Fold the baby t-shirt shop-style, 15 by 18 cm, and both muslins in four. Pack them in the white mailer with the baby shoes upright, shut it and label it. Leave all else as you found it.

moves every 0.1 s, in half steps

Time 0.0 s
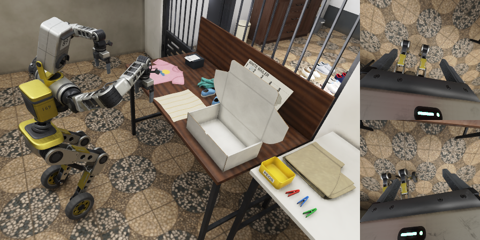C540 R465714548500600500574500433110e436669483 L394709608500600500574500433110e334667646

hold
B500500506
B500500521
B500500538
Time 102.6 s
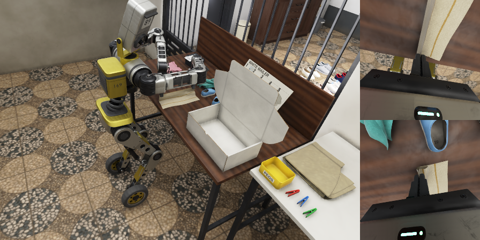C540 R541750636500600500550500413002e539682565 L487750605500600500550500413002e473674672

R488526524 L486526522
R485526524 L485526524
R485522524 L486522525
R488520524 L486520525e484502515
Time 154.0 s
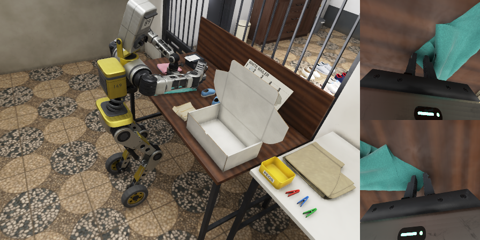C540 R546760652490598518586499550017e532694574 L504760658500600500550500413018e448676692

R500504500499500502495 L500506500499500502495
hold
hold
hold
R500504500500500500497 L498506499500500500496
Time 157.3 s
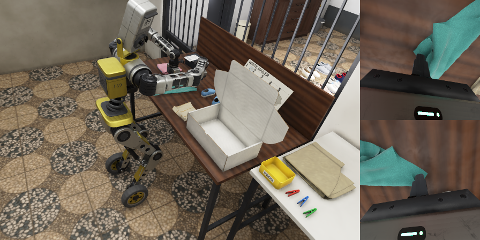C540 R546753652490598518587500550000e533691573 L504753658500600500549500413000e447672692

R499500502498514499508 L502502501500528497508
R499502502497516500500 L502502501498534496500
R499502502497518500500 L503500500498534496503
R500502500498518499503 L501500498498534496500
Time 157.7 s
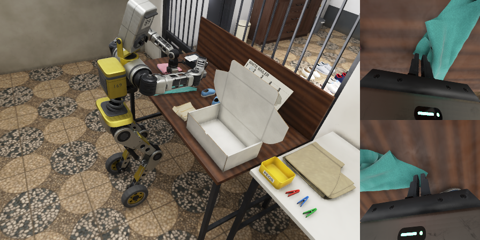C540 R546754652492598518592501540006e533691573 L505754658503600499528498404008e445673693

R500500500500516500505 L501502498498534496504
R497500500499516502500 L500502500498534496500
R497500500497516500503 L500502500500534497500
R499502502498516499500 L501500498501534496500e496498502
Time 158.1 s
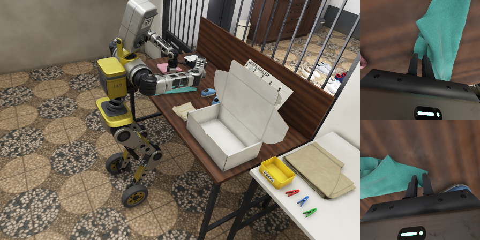C540 R546754652494598517596501528014e534691573 L505754658505600497502497400012e444674694

R500502500500518500503 L503500500500534494505
R498500499500518500500 L502500501498534496500
R497500500497516500503 L500502500498534496503
R499500502497516500500 L501502498498534496500
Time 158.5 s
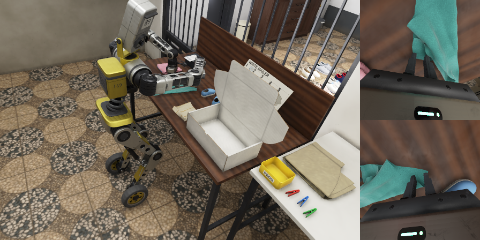C540 R545754652497598517599501515020e534690573 L505754658507600494476496403020e442674694

R499502502498516499503 L501502498498534496503
R500502500498516499500 L502500501498534496500e497496500
R500500500497516500500 L500500500500534497503
R497500500499516502500e499494504 L501500498500534497500
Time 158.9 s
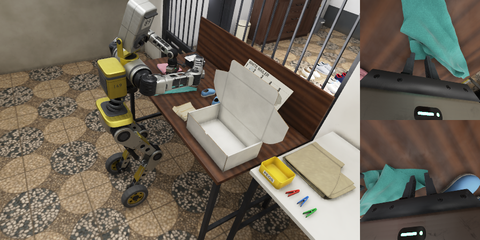C540 R545754653499599516600501501023e533690573 L505754658508599491449497414026e441674695

R497502500500518500505 L501502498498534496500
R500502500498518499500 L500500500498534496500
R500500500498516499503 L500500500498534496505
R500500500498516499500 L500500500498532496500
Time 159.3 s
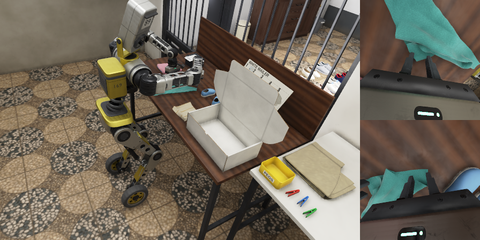C540 R545754653502599515599500488031e533690574 L505754658509599488428498430031e440675695

R498500499497516500503 L500502500500532494503
R497500500499516502500 L500502500500534494500
R499502502500516500500 L498502499498532496500
R500510500500510500500 L500508500498520499500
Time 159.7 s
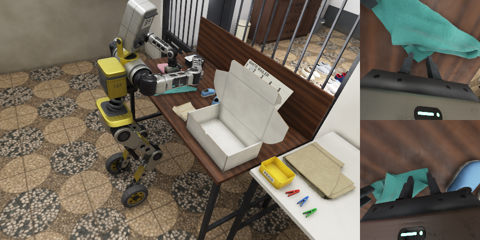C540 R545755653503599514597500476034e533689574 L505755657509598485414500449034e439677696

R498518499 L500516500
R500520500 L501522498
R500520500 L501520498
R500516500 L500516500
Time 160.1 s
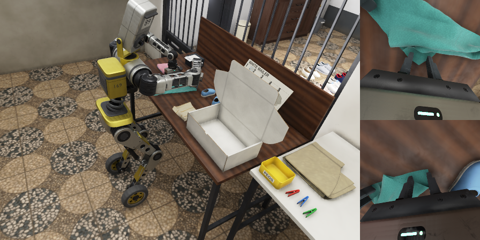C540 R545758653503599514597500476034e532692575 L506758657509598485413500450034e440679695

R500512500 L500512500
R499510502 L500510500
R500510500 L500508500
R500506500
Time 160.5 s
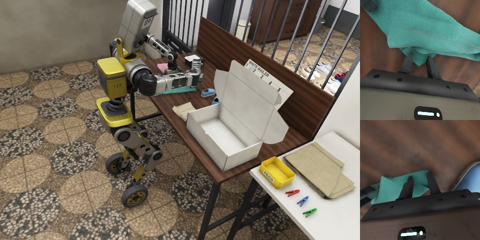C540 R544760653503599514597500476034e532693575 L506760657509598485413500450034e440680695

hold
hold
R500506500498500499495 L499508502500500500495
hold
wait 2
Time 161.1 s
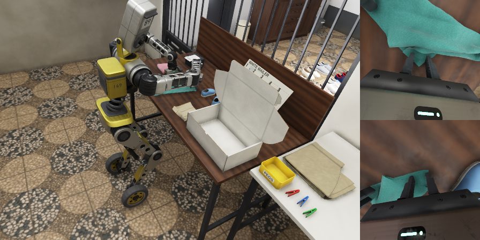C540 R544760653504599514597500476029e531693575 L506760657510598485413501450029e440680695

R501506498500500500495 L497508500500500503495
hold
hold
hold
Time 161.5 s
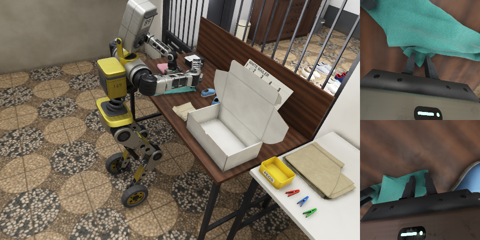C540 R544760653503599514597500476024e532693575 L506760657509599486413501450024e440680695

R501506498498500499495 L497506500499500502495
hold
hold
hold
R503506500500500500495 L497508500499500502495
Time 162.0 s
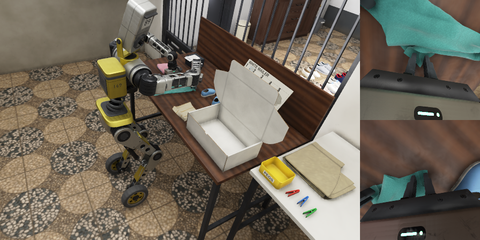C540 R544760653504599514597500476019e532693575 L506760657510598485413501450019e440680695

hold
hold
hold
R501506498498500499495 L497508500500500503495
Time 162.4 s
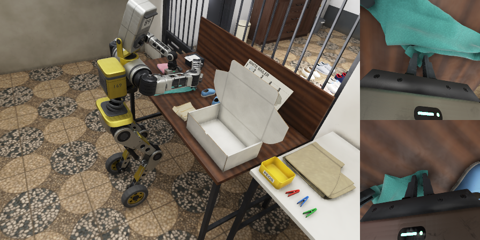C540 R544760653503599514597500476010e531693575 L506760657510598485413501450010e440680695

Le504496498
R504506498
hold
hold
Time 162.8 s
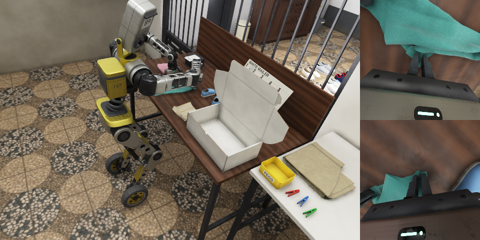C540 R544760653503599514597500476010e531693575 L506760657509598485413501450010e441679695

R504506498500500500497 L496508499499500502497
hold
R503506497498500499503 L497508500
R503506497498500499495 L497508500499500502495
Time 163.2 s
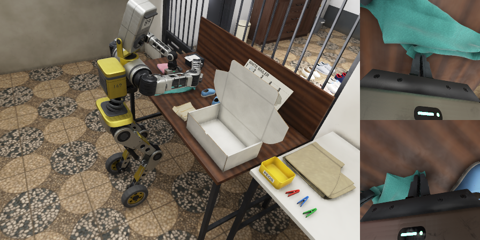C540 R544760653503599514597500476004e532693575 L506760657509598485413501450002e441679695

hold
hold
R504506498
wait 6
R501488496e507486495 L496490502
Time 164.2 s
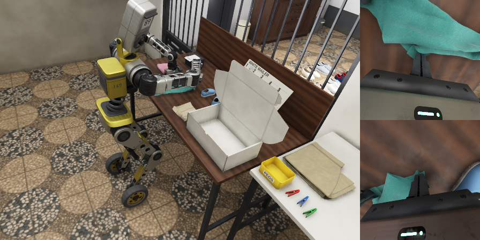C540 R544760653503599514597500476002e531693575 L506760657509598485413501450002e440679695

R499472492e512476489 L494474500
R498460490 L496462502
R495460490 L496460502
R497460492 L496462502
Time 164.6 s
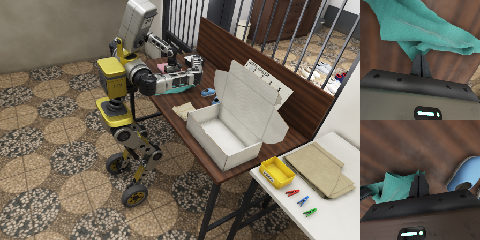C540 R543752651504599514597500476002e534688572 L505752658509598485413500450002e438676696

R495460490500502500500 L495460503
R489458485500508500500 L492458503504506498500
R483456480501514498500 L489456504507512495500
R484454478501518498500 L488454505507516495500
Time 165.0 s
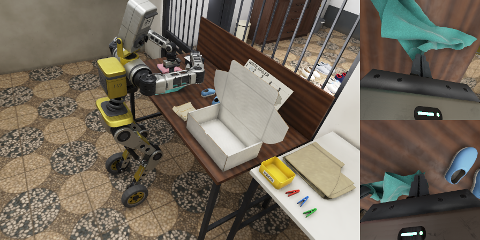C540 R541744648505599514596499471002e537683568 L503744658510599487411503454002e435672697

R484456476503518500500e514466475 L488454505505516494500e477474502
R484456476503518500500 L488456505505516494500
R484456476501520498500 L488456505507516495500
R486454477501520498500 L488456505508516494500
